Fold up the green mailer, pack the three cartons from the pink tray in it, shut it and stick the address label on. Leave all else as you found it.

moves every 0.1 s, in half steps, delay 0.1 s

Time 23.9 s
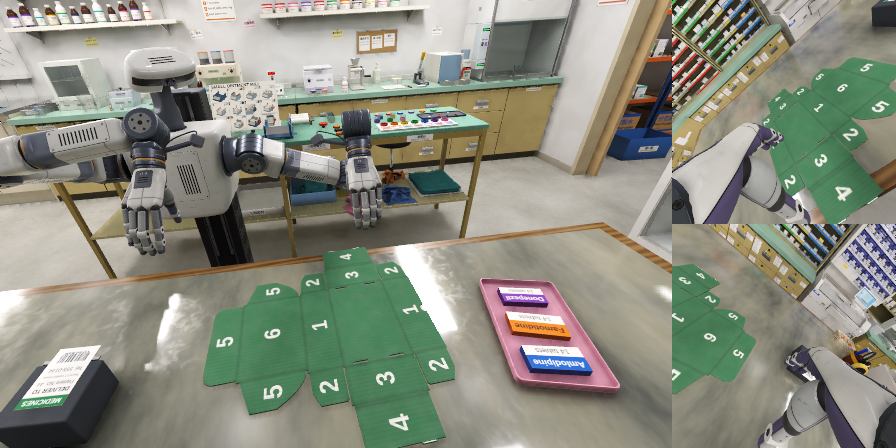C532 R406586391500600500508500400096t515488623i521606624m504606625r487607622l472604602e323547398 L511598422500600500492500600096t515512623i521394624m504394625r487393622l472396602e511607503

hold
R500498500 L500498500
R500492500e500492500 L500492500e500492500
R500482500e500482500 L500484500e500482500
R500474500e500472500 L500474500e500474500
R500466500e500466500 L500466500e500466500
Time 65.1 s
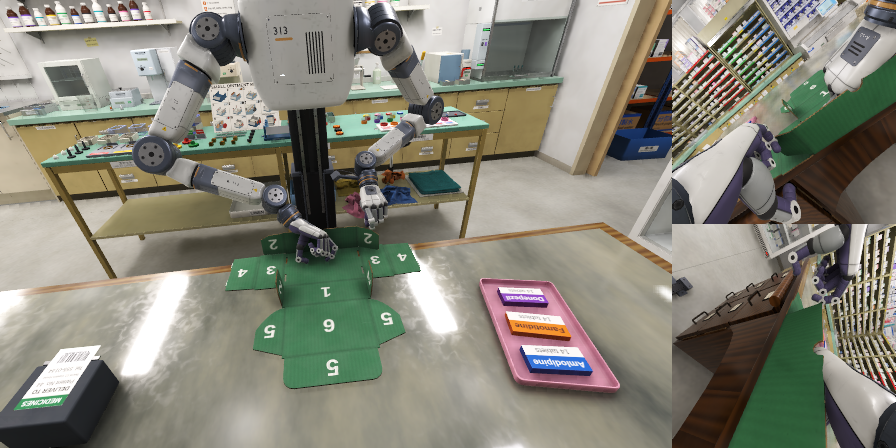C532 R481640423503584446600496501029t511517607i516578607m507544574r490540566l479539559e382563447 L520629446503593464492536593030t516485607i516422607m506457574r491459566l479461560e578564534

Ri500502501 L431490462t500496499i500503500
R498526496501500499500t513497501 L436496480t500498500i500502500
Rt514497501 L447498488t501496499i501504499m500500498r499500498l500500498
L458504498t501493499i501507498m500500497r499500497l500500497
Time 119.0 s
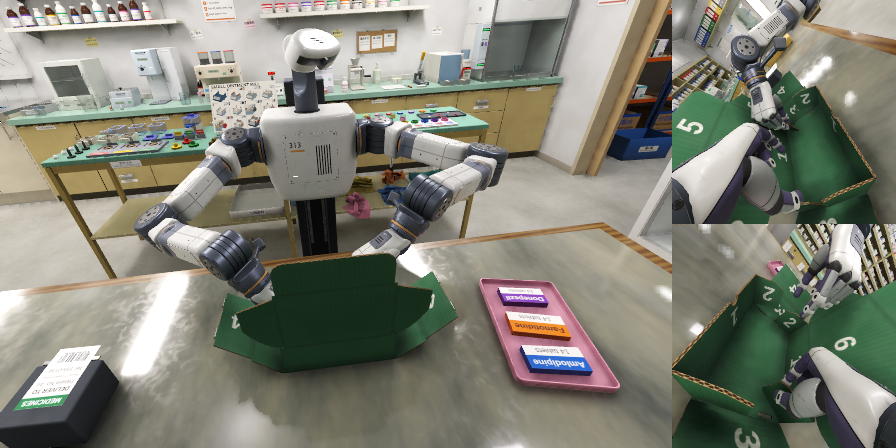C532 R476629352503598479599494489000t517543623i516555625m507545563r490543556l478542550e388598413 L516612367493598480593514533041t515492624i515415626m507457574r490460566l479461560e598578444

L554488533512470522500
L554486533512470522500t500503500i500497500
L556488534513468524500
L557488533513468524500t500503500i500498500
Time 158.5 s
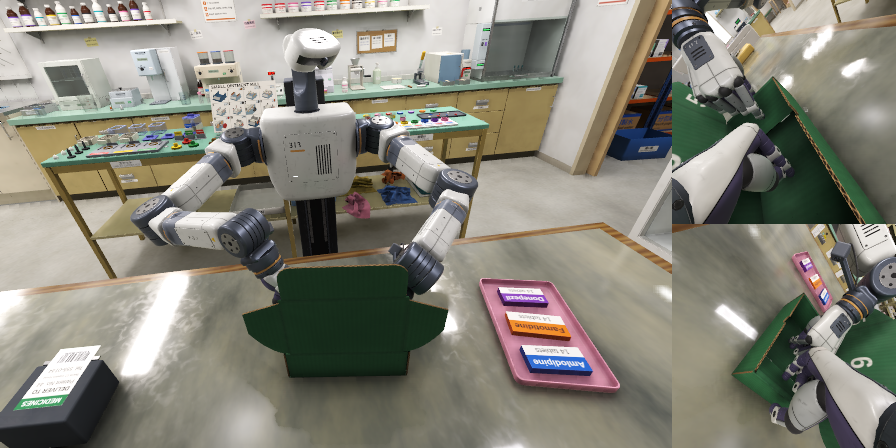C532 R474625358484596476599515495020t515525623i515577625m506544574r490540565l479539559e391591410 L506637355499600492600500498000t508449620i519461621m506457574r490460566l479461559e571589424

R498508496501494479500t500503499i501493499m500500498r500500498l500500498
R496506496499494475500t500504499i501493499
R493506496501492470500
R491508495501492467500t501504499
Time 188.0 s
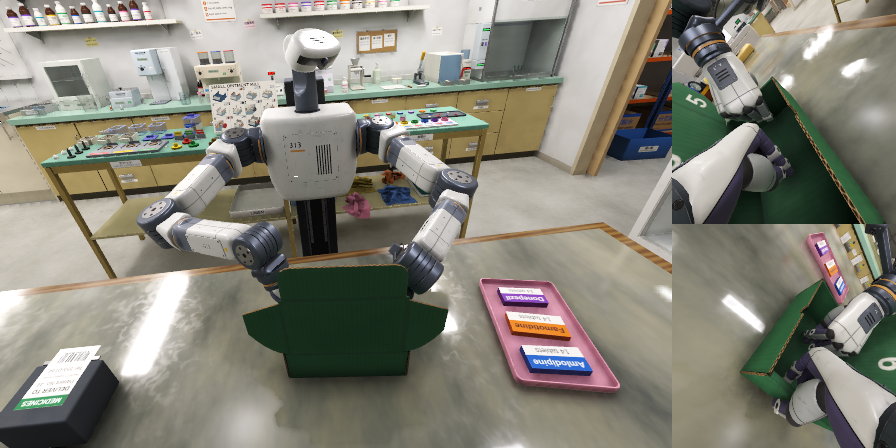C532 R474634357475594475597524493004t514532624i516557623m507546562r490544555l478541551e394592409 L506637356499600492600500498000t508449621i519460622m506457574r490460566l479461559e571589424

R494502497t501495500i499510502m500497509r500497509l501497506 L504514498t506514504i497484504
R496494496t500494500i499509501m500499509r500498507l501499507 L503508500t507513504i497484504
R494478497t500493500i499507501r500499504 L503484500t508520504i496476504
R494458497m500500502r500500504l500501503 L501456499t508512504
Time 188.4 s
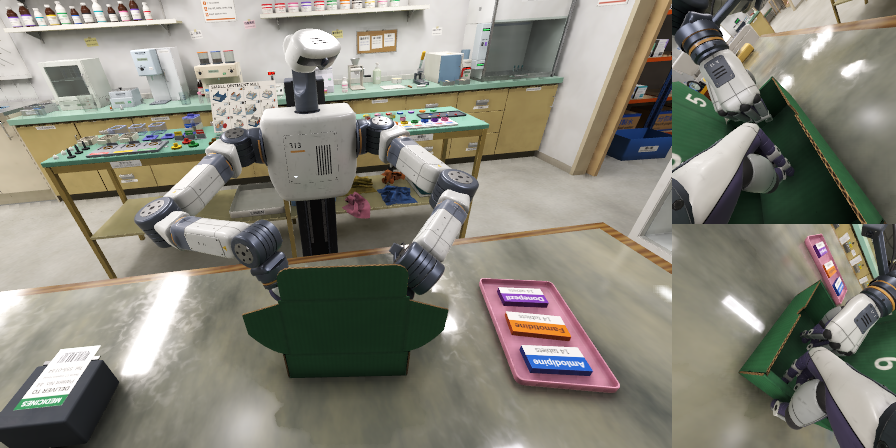C532 R474632357475594476597524493012t515527624i515567625m507543572r490541563l479539557e393591409 L507637356500600493600500498000t507453621i518458622m506457574r490460566l479461559e572588424

R494436500501500496500t500498500m499500502l500500502 L499424499t506515502i497478502
R493424502500498492500r500500502 L501410501t502504500i499495500e506454497
R487424502501500484500r500499501 L507410501499500501500t501507500i500496500e508450497
R482430502502504480500 L517420500497500500500t501506500i500496500
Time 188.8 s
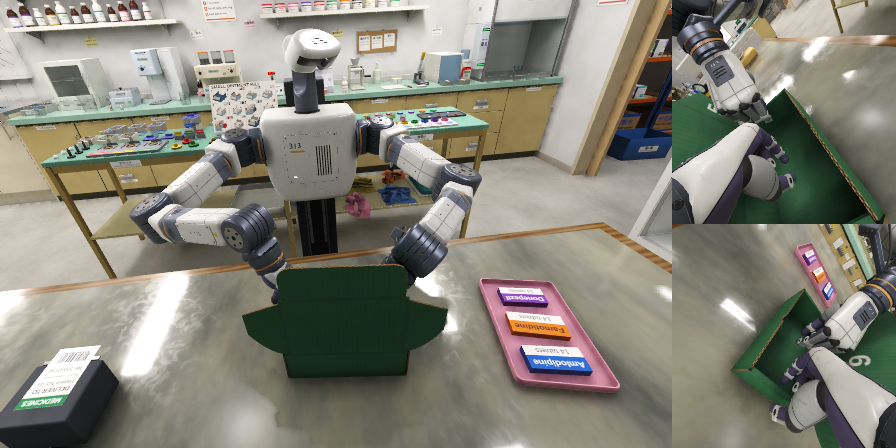C532 R473619357479595476598520494017t515524624i515569626m506543574r490541566l478539560e391586409 L507622356500600493600500498007t514468624i515437625m506457574r490460566l479461559e573580424

R475448501507514479500 L534448502494500500500t501506500
R470462499509522479500i500499500 L552472503492500500500t500505500i500496500
R466478501512528479500 L567492503489500500500i500497500
R466480501512532479500t500501500i500498500 L571498501489500500500t500504500i500496500
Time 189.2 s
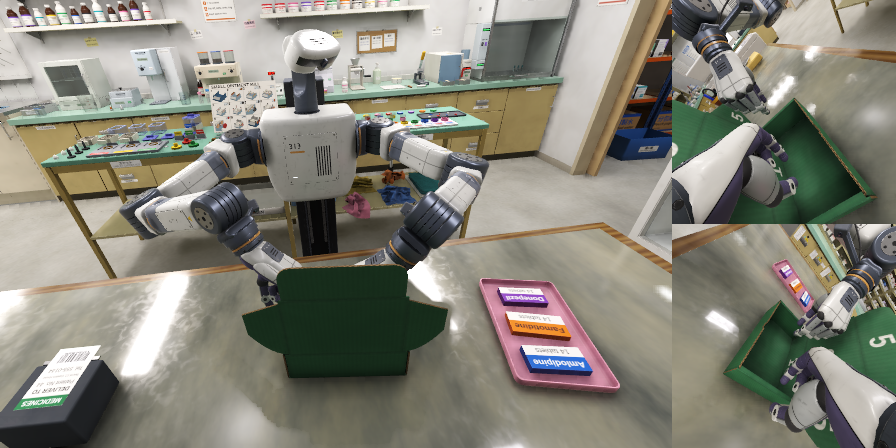C532 R468609357491598482599506484017t515524624i515569626m506543574r490540566l478539560e384586412 L514613356500599489600500498016t515475624i515432625m506457574r490460566l479461559e579578427

R463482501512534479500i500499500e457502525 L571500501489500500500
R463480501512532479500i500498500e455498526 L568498504489500500500t500504500i500497500
R463480501511532480500i500500499 L571498504489498500500
R463482501512532479500i500500499 L571498504489498500500t500503500i500497500
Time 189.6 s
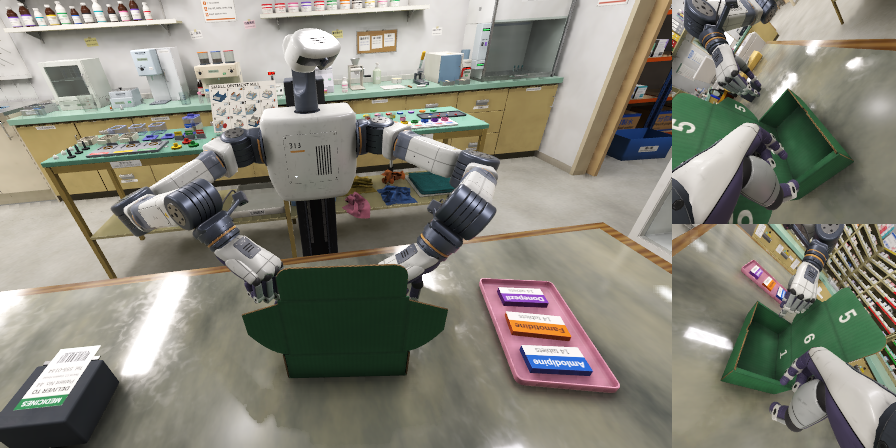C532 R461605358503599490592494462015t515525624i515568626m506543574r490540566l478539560e375586418 L528612356500598480600500498021t515479624i515428625m506457574r490460566l479461559e588579434

R465482502512532479500 L571498501489500500500
R463482501514532480500i500501500 L569500503487500499500t500503500i499497500e536500535
R463482501514532480500t500505499i500497500m500500499r500500499l501500499 L569500503487498499500e536498537
R467482499511532480500t500501500i500500501m501500500r500501500l501500500 L568498504490496499500t500503500i500497500
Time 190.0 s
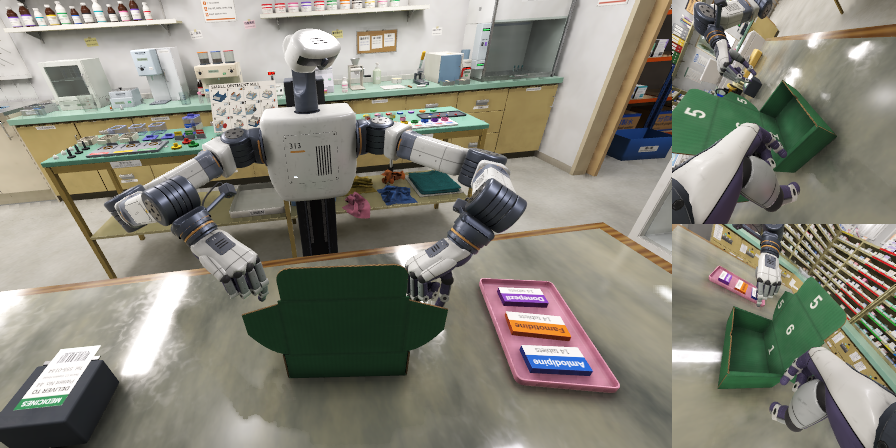C532 R455601359516599497580485442016t515525624i515568625m506544574r490540566l478539560e368587423 L542612356500596472600500499026t515481624i515425625m506457574r490460566l479461559e595579440

R473484496511530480500t500504500i500498500r500500499l500500499 L565502504492490500500
R479484493511530480500t500498500i500501500m500500501r500500501l500500501 L560504504494484500500t500503500i500497500
R484486488512528481500t500499500l500500501 L557506504494476500500
R488484486511528483500l501500500 L554508504497470500500t500503500i500498500
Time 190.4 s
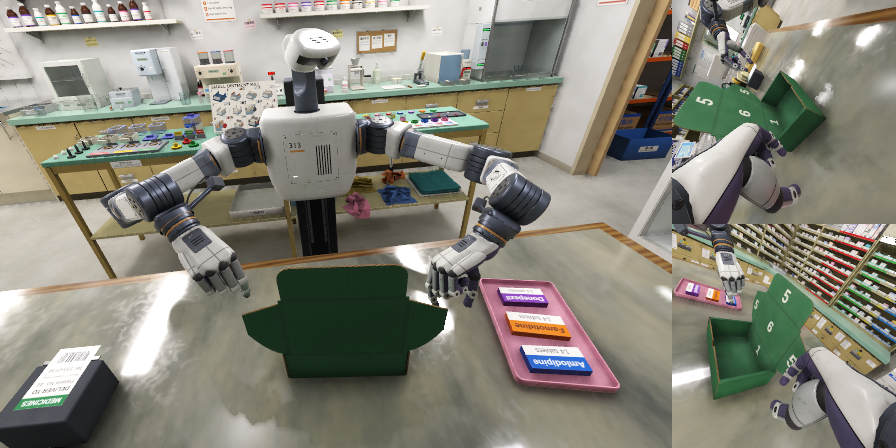C532 R450598358527596499566481427012t515528624i516567625m507544574r490540566l479539559e364587427 L553612356502595467600500505029t515484624i515422626m506457574r490460566l479461559e600580446

R493486482511528483500i499500500 L551510505499466499500
R497486480509528481500i499501500l500500499 L548510505500462500500t500502500i500498500
R498488479509526481500t500504499i500497499m500500499r500500499 L547510506500460500500
R498488479508526483500t500499500i500501500 L547512506500460500500t501502500i500497500e523488536
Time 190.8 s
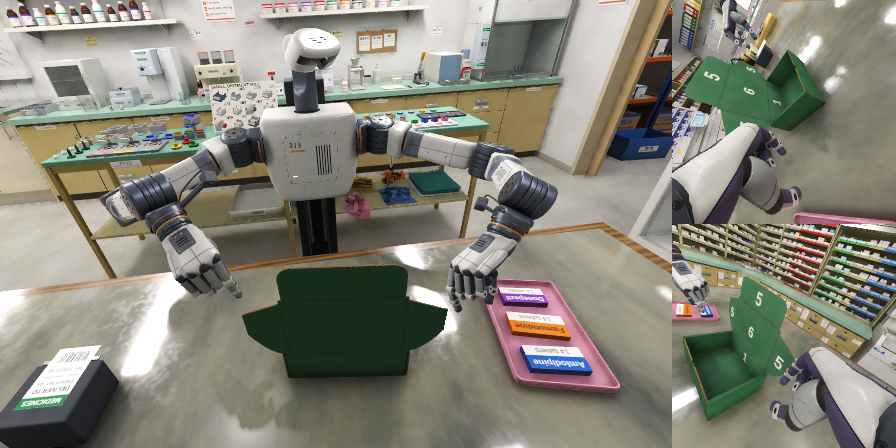C532 R449595354541591499546479414014t515527624i515568625m506544575r490540567l479539560e363587428 L565614357510594468595500530033t515487624i515420625m506457574r490460566l479461559e606580455

R498488479510526484500t500503500i500497500 L545512505500460500500i500498500e519492532
R500488480510528484500t500499501i500500501 L545510505500460500500t500503500i500498500e516494529
R498488479511528483500t500503500i500498500 L548510505500460500500t500502500e515496528
R500490480509526481500t500499500i500501500m500500501 L548510505499460499500t500502500i500498500
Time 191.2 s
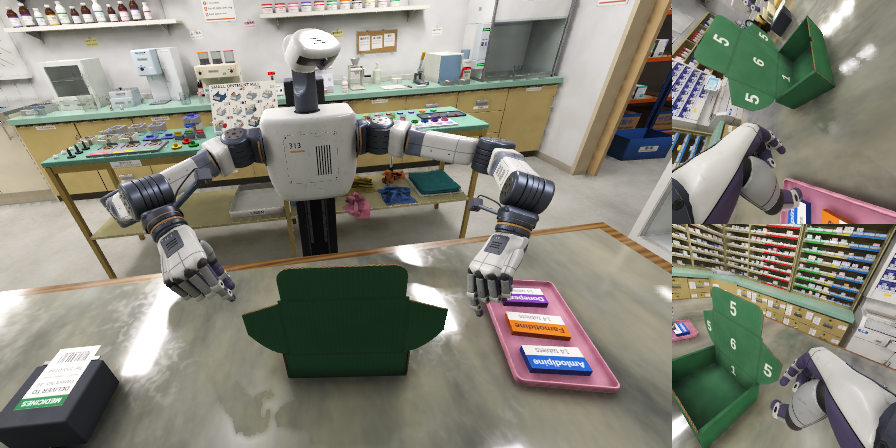C532 R449592350551586497527481406012t515528624i515566625m506543574r490540566l479539559e363588428 L574616358518594472583500555037t515489624i515418625m506457574r490460566l479461559e610578461

R498488479509526481500t500499500i499500500 L548510505499458499500
R498486479510526484500t500499500i499500500 L547510503500458500500t500502500i500497500
R498488482510528484500i500499500 L545512505500460500500i500498500
R500486480510528484500 L548512505500460500500t500503500i500498500
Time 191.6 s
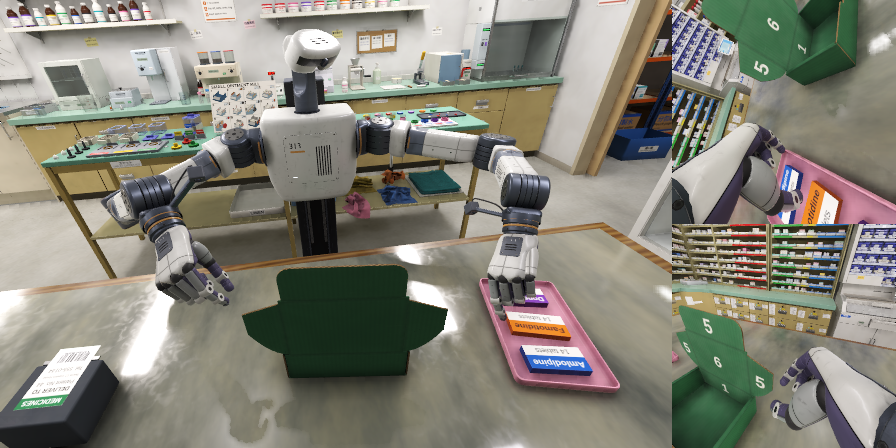C532 R449589346560580493508485401012t515528624i515567625m506543574r490540566l479539559e364588427 L584618359526594478565500576040t515491624i515415626m506457574r490460566l479461559e612578465

R501488482509526481500t500505499i501495499m500500499 L548510505500460500500
R500486480509526481500t500500501i500499500m500501500 L548510505500460500500t500502500i500498500
R498490482511526483500t500499500m500501500e506496494 L547512503501460499500
R498488482510526484500t500499500m500500501 L547512503501460499500t500502500i500498500
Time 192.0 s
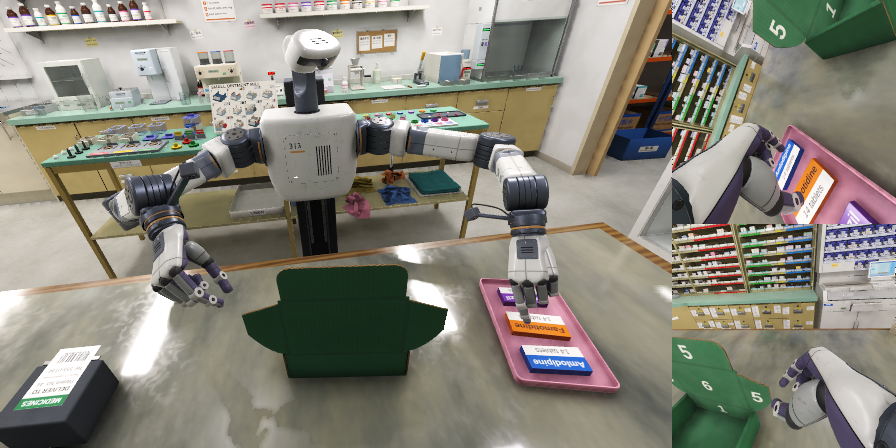C532 R449586342567573486488492401009t515530624i516564625m506544574r490540566l479539559e365589426 L594620360531594485542500591043t515493624i515413626m506457574r490460566l479461559e613578467

R500490483508524486500t500499500 L542508502500464500500
R501490484507520487500 L535506503500470500500
R501494490504512493500 L521504501499482499500
L508502500
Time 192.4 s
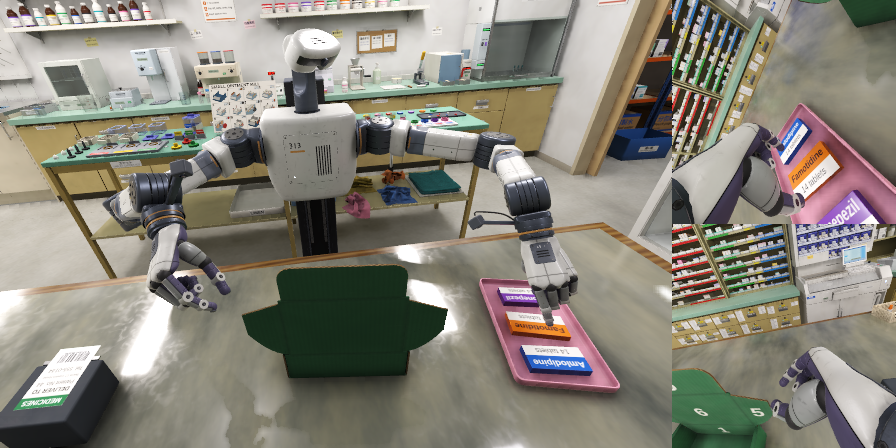C532 R449584339571567479473500404011t515528624i515565625m506544575r490540566l479539559e367588424 L602621361533594493520500598045t515495624i515412626m506457574r490460566l479461559e613578467

hold
hold
L500518500t499496500i500503500
L500536500503498500500t500492500i501507500m500500498r500500498l500500499
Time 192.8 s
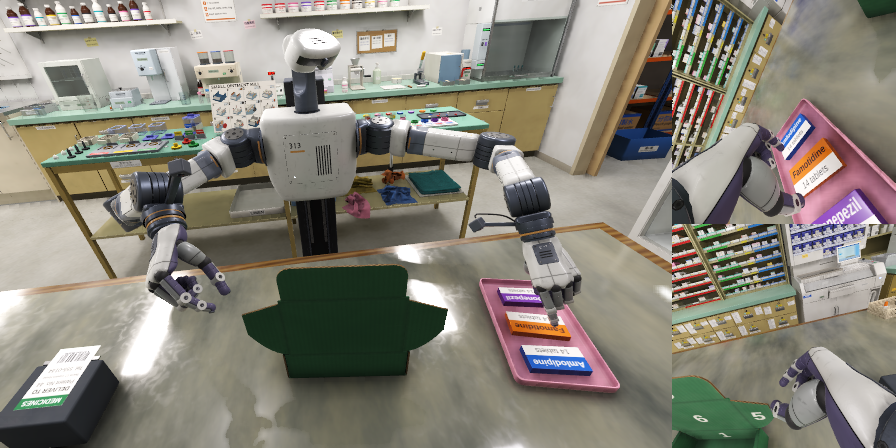C532 R449584338571567479472500404011t515528624i515565625m506544575r490540566l479539559e367588424 L602622361534594493519501598045t515494624i515412626m506457574r490460566l479461559e613579467

L500554500t500498500i500501500m500499500r500500499l500500501
R500500500 L500558500t500494500i500505500m500500499r500500499l500500499e497510494
L500550500500498500500t500501500i499500500m500500501r500500501l500500501
L500532500i500501500
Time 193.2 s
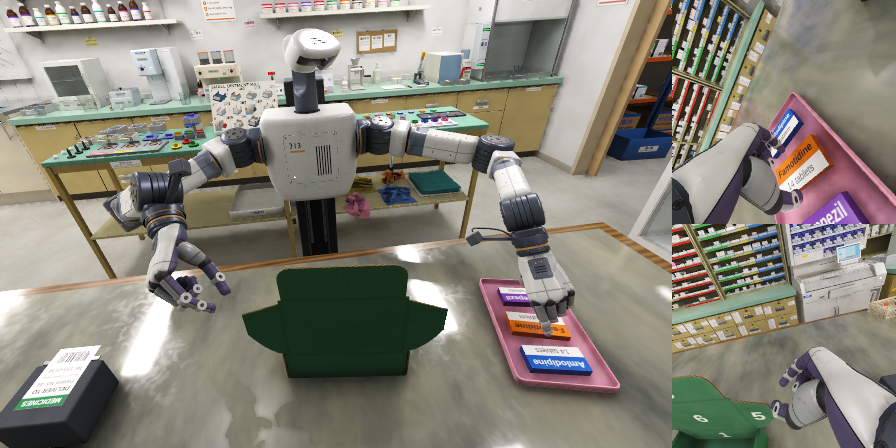C532 R449584338571567479472500404011t515528624i515565625m506544575r490540566l479539559e367588424 L602633361534594495517499598036t515488624i515418626m506456573r490460565l479461559e612581466

L499516501t500502500
hold
hold
L500500500t500495500i500505500
hold
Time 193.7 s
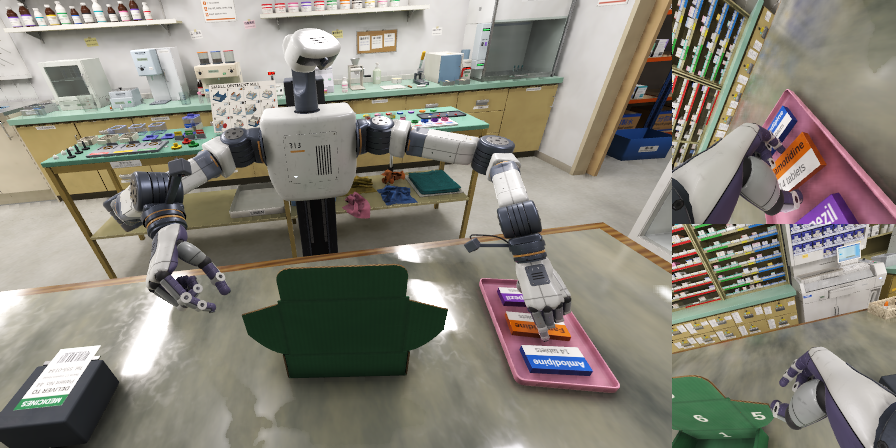C532 R449584338571567479472500404011t515528624i515565625m506544575r490540566l479539559e367588424 L602635361534594495517499599038t515490624i515417626m506456574r490460566l478461560e612581466

Lt500495500
Lt501500500i500501500
Lt500496500i500505500m500500499r500500499l500500499
Lt501491499i501510499m500500497r500500497l501500497
Lt500488499i501512499
Lm500500497r500500497
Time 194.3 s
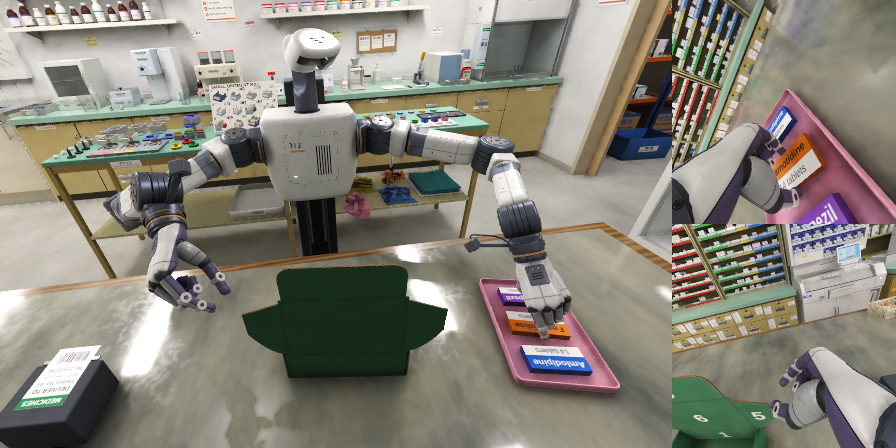C532 R449584338571567479472500404011t515528624i515565625m506544575r490540566l479539559e367588424 L602635361534594495517499599033t515487624i515422626m506456573r490460565l478461559e612581466

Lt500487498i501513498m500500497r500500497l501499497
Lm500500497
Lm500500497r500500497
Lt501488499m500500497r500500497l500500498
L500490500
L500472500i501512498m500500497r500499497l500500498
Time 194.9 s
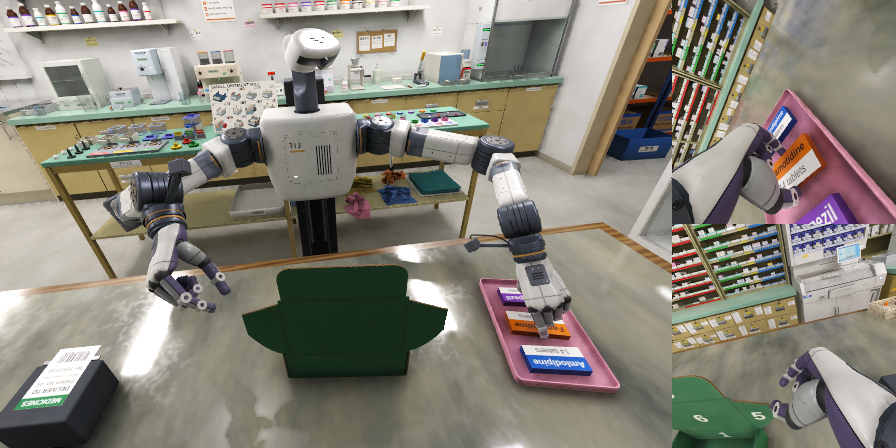C532 R449584338571567479472500404011t515528624i515565625m506544575r490540566l479539559e367588424 L602635361534594495517499599031t515486624i515423626m506456567r490460559l479460554e612581466

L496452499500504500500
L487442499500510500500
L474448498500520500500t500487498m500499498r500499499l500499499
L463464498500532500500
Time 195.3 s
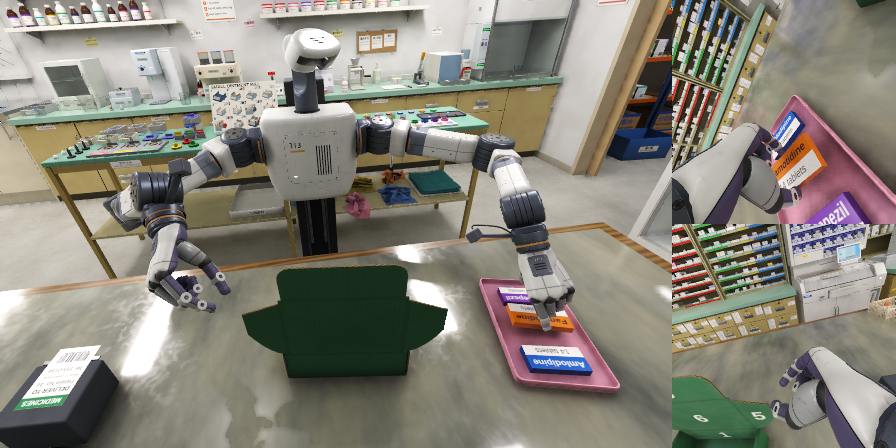C532 R449584338571567479472500404011t515528624i515565625m506544575r490540566l479539559e367588424 L601626361533594493521499598032t515486624i515423625m506456564r490459557l479460552e613579467

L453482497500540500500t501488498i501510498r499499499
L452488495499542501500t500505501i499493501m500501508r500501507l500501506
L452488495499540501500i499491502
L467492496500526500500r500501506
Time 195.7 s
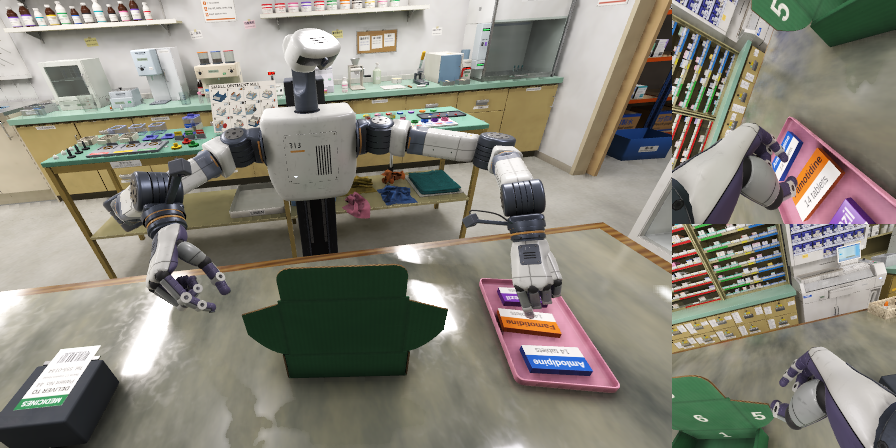C532 R449584338571567479472500404011t515528624i515565625m506544575r490540566l479539559e367588424 L592621360531594484546500589017t515476623i516431624m506456567r490459560l478460554e612579466

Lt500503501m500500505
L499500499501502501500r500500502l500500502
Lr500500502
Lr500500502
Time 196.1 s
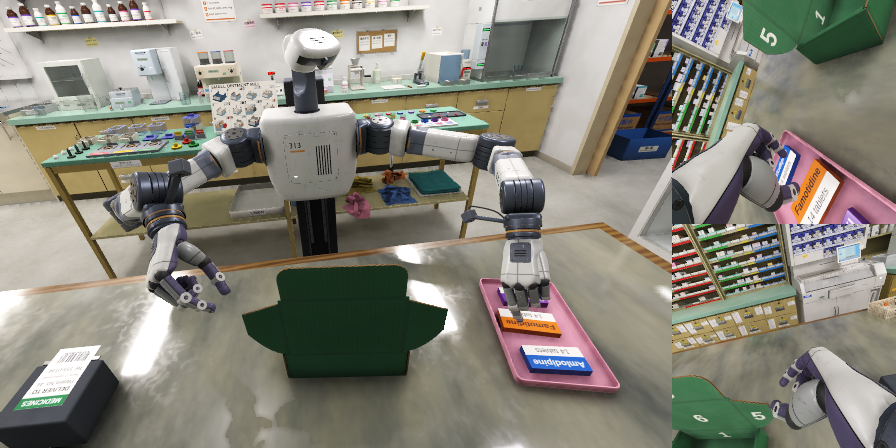C532 R449584338571567479472500404011t515528624i515565625m506544575r490540566l479539559e367588424 L589621359529594482553500585025t515481624i515426625m506457573r490460564l478460558e612579465

Lt500501500i500499500
L501502501500496500500l501501501
L506504503500492500500t500502500i500498500
L514506505500486500500t500504500i500496500
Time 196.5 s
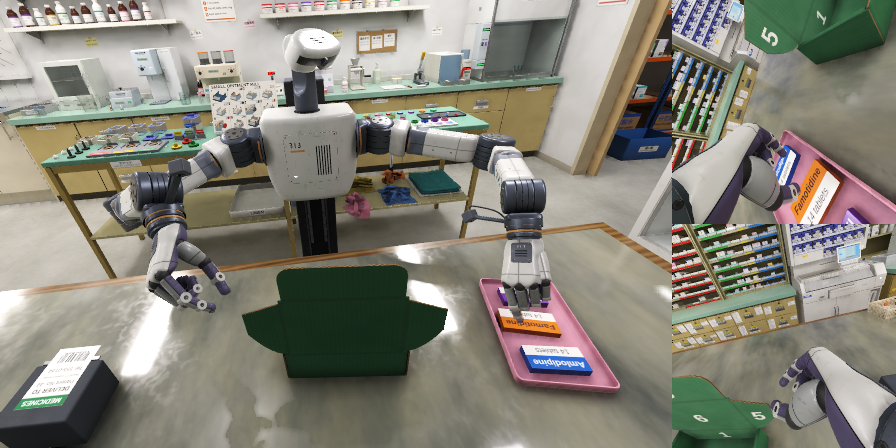C532 R449584338571567479472500404011t515528624i515565625m506544575r490540566l479539559e367588424 L589621359529594483552500585026t515482624i515425625m506457574r490460566l478461560e612579466

L519508507500480500500t500502500i500498500
L523510508500476500500t500506500i500494500
L523512508500476500500t500502500i500498500
L523512508500476500500t500508500i500493500
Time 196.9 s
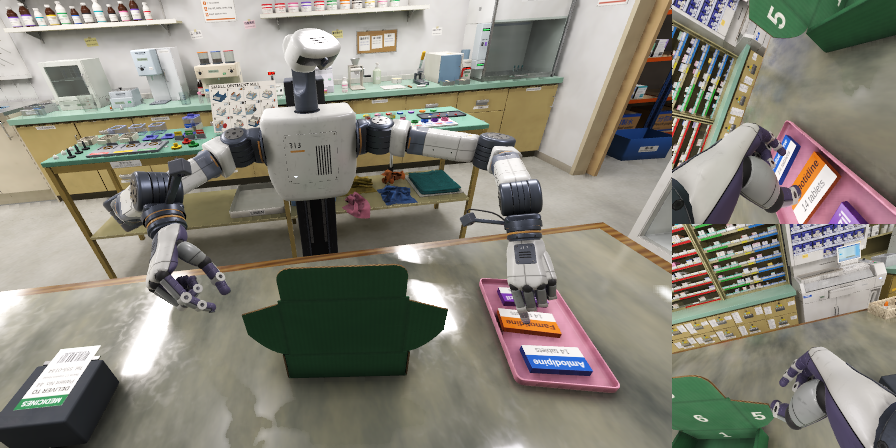C532 R449584338571567479472500404011t515528624i515565625m506544575r490540566l479539559e367588424 L593623361531594487538500592034t515487625i515419626m506457574r490460566l479461560e613579467

L521512509499476499500t500502500i500499500
L521514509499476499500t500507500i500494500
L520518508500478500500t500502500i500498500
L513534504500486500500
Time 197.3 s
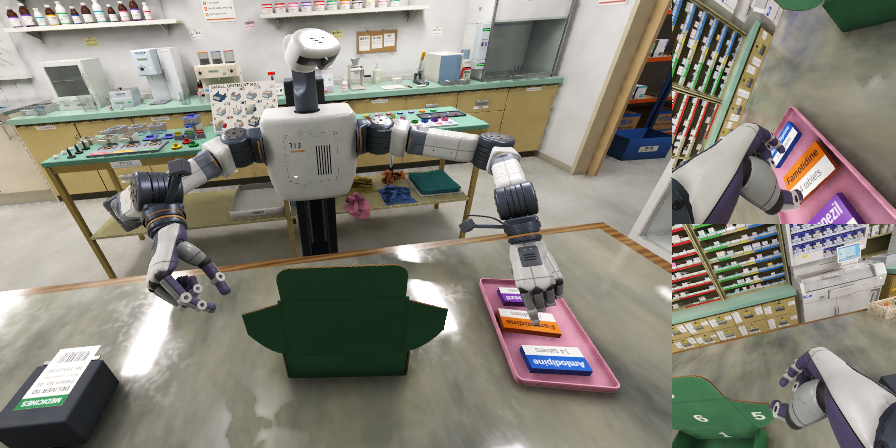C532 R449584338571567479472500404011t515528624i515565625m506544575r490540566l479539559e367588424 L598626363533594492523500597041t515492625i515414626m506457574r490460566l479461560e613580468

L507550501t500498500i500502500
L500552500500498500500t500496500i500503500l500500499
L500540500t500499500i500501500
L500522500t500497500i500503500
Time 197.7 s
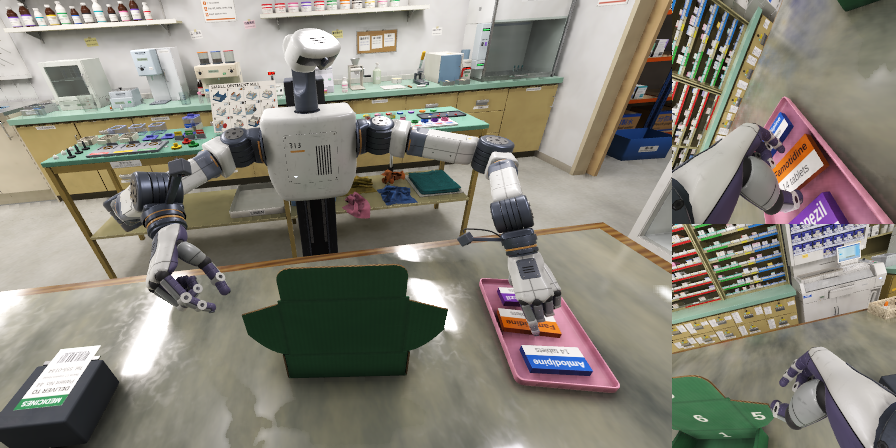C532 R449584338571567479472500404011t515528624i515565625m506544575r490540566l479539559e367588424 L598634363533594493520500598038t515489625i515417626m506457574r490460566l479461559e613582468

Lt500501500i500499500
L500502500
Lt500499500i500502500
Lt500496500i500505500
Lt500499500i500501500
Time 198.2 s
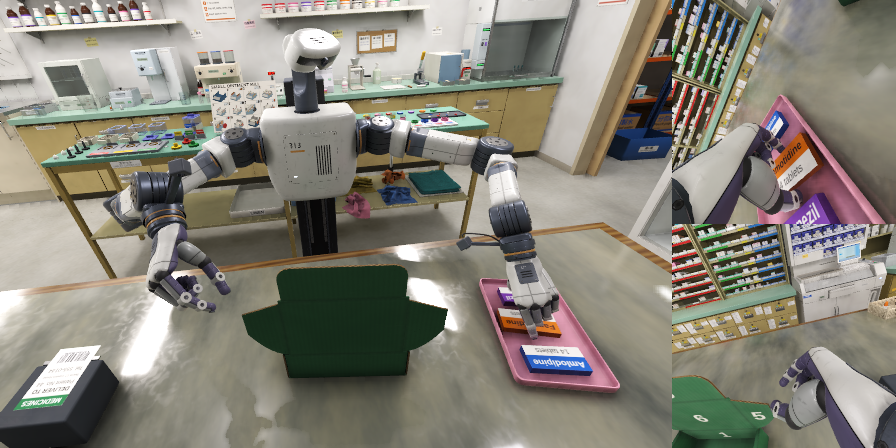C532 R449584338571567479472500404011t515528624i515565625m506544575r490540566l479539559e367588424 L598636363533594493520500598036t515489625i515419626m506457574r490460566l479461559e613583468

Lt500494500i500505500m500500499r500500499
Lt501490499i501509499m500500497r500500497l500499498
Lt501488499i501512499l501500497
Lm500500497r500500497l501499497
Lt501488498i501512498m500500497r500500497l501499498
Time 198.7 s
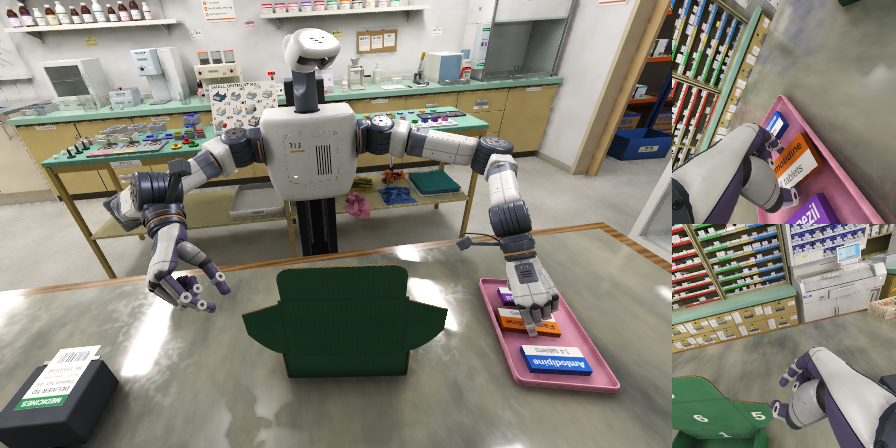C532 R449584338571567479472500404011t515528624i515565625m506544575r490540566l479539559e367588424 L598636363533594493520500598031t515485625i515421625m506457570r490460562l479460556e613583468

Lm500500497l501500498
Lm500500497r500500497l500500498
hold
Lm500500497r500499497l500500498
L500496500
L500482500t501488499m500500497r500499498l500499498
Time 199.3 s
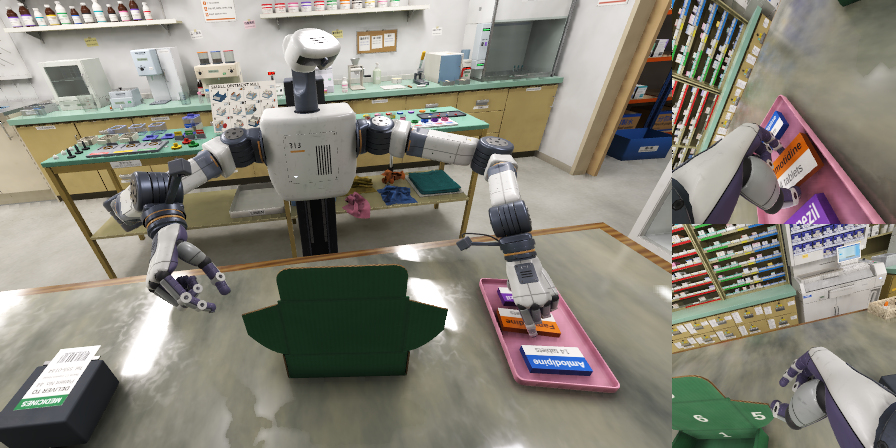C532 R449584338571567479472500404011t515528624i515565625m506544575r490540566l479539559e367588424 L598636363533594493520500598031t515485624i515422625m506457566r490459558l479460553e613583468

L500464500
L499442499m500499498r499499498
L494432500500504500500e503474500
L486438497500514500500m500499499r499499499l500499499
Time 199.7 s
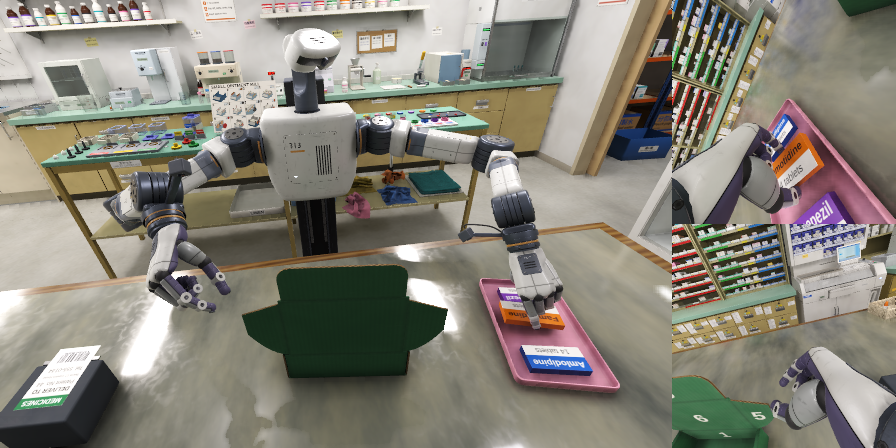C532 R449584338571567479472500404011t515528624i515565625m506544575r490540566l479539559e367588424 L598626363533594493521500598031t515485624i515422625m506456563r490458556l478459552e613580468

L474458498501524499500
L463476495500532500500
L457486492500538500500
L455490493500540500500
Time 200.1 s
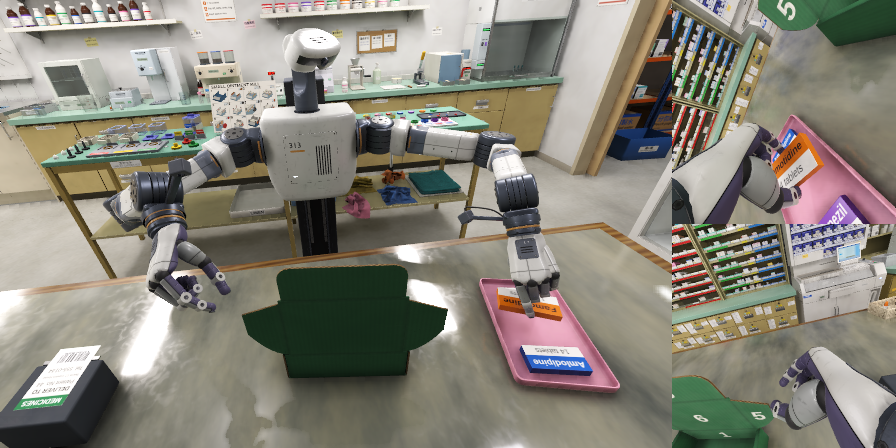C532 R449584338571567479472500404011t515528624i515565625m506544575r490540566l479539559e367588424 L593620362532594487536500593032t515485624i515422625m506455563r490458556l478458551e613578468

L455490493500542500500
L455490493500542500500
L457490492501540501500
L457490492501540501500
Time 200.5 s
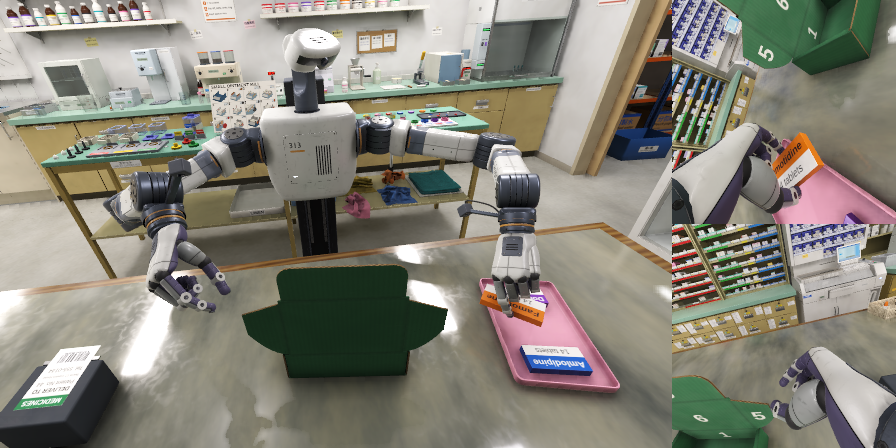C532 R449584338571567479472500404011t515528624i515565625m506544575r490540566l479539559e367588424 L583618360527594478564500577032t515485624i515422625m506455563r490458556l478458551e612578465

L455490493500540500500
L455490493499540501500
L456490494499540501500
L457490492500542500500e487496473
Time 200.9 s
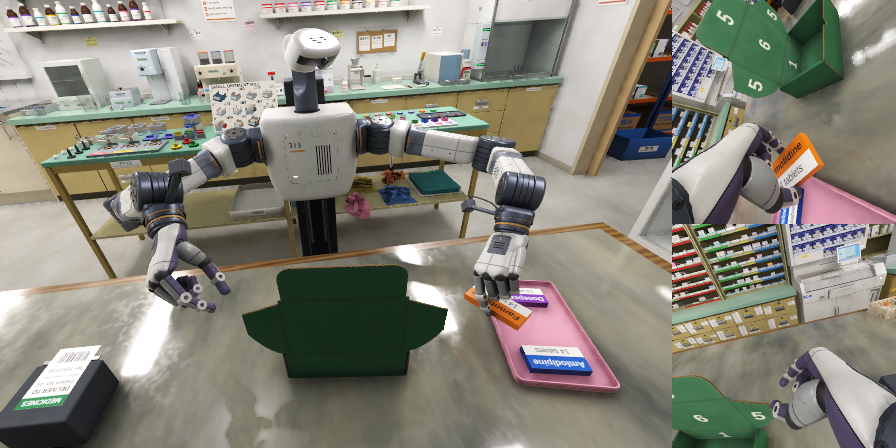C532 R449584338571567479472500404011t515528624i515565625m506544575r490540566l479539559e367588424 L574616359520594472580500560032t515485624i515422625m506455563r490458556l478458551e610579462

L457490492500542500500e484496468
L456490491500542500500
L455492493501540501500
L455490493500540500500
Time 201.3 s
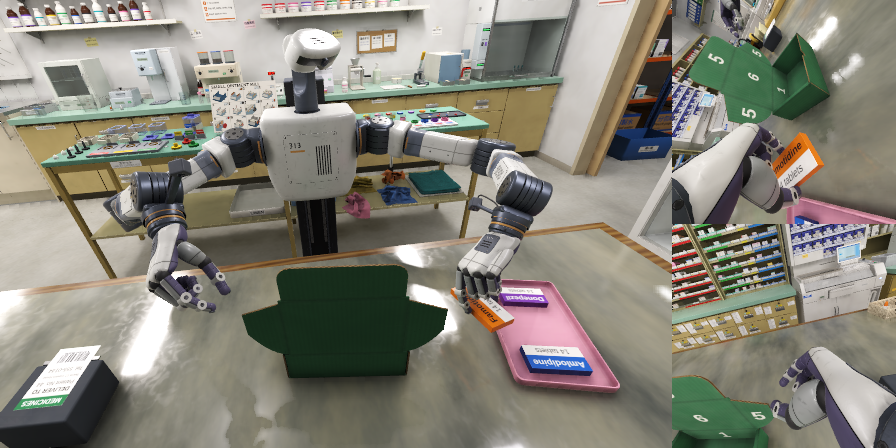C532 R449584338571567479472500404011t515528624i515565625m506544575r490540566l479539559e367588424 L564614357511594467595500532032t515485624i515422625m506455563r490458556l478458551e606579454

L455490493500540500500
L449490493500538500500
L440492493500532500500
L429496493500524500500
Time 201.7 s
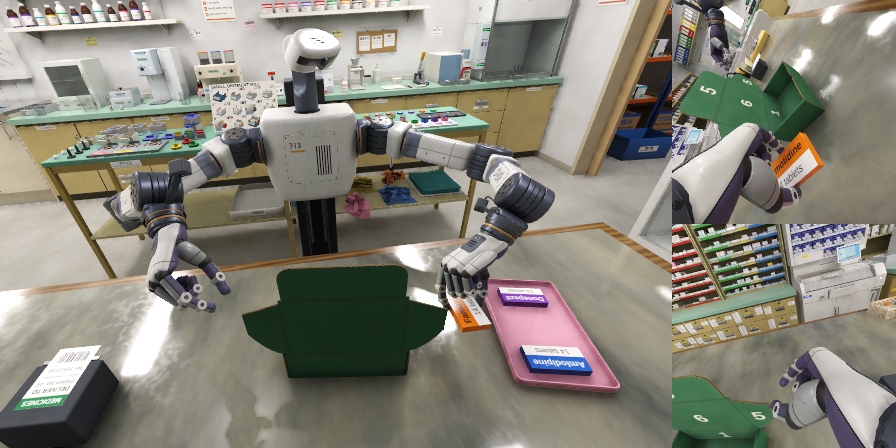C532 R449584338571567479472500404011t515528624i515565625m506544575r490540566l479539559e367588424 L554612356502594466600500507032t515485624i515422625m506455563r490458556l478458551e601580447

L416498495500518500500
L401500497e470498465
L390502500500504500500e467496463
L384502500500502500500e464494463
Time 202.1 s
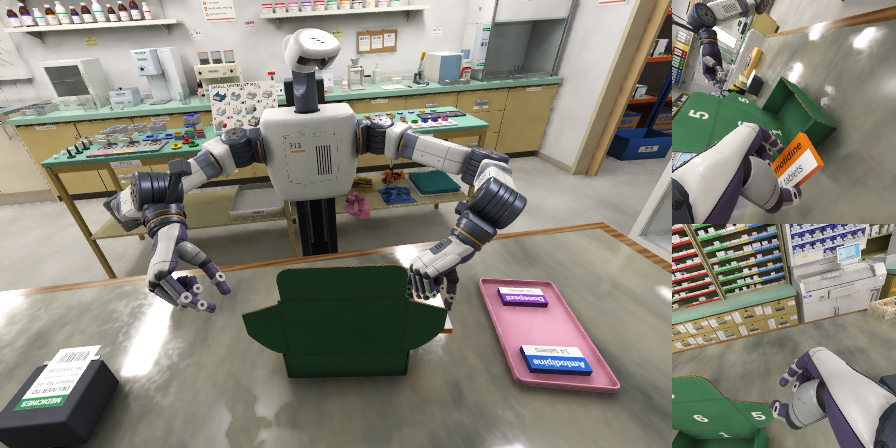C532 R449584338571567479472500404011t515528624i515565625m506544575r490540566l479539559e367588424 L535612355499594466600500498032t515485624i515422625m506455563r490458556l478458551e594580440

L381502500e458496460
L381502500e454496459
L381502500e448494456
L384504500
